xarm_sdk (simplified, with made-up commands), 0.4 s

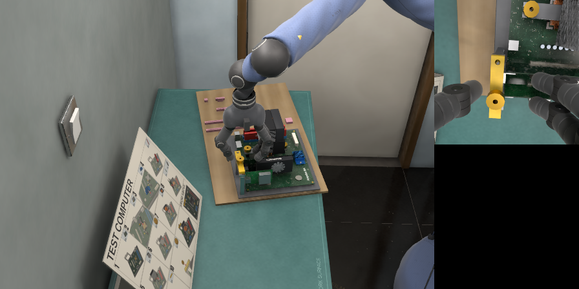R 878 131 932, 0 0 -100, -98 -22 0, 54, tips 0 -39 177, 15 37 178, -15 37 178. Base. Camera 830 1217 1939, 8 -74 -67, -100 -9 -3
arm.set_servo_cartesian([878.4, 131.5, 932.3, 179.9, 0.1, -77.4])
arm.set_gripper_position(300)
arm.move_thumb(0.0, -38.9, 176.6)
arm.move_index(15.2, 37.1, 177.9)
arm.move_middle(-15.2, 37.5, 177.9)
base.move(0.0, 0.0, 0.0)

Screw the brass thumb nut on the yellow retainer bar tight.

arm.set_servo_cartesian([876.6, 129.9, 931.8, 180.0, -0.3, -77.4])
arm.set_gripper_position(302)
arm.move_thumb(0.0, -39.2, 176.5)
arm.move_index(15.2, 37.4, 177.8)
arm.move_middle(-15.2, 37.8, 177.8)
base.move(-0.1, -0.1, 0.0)
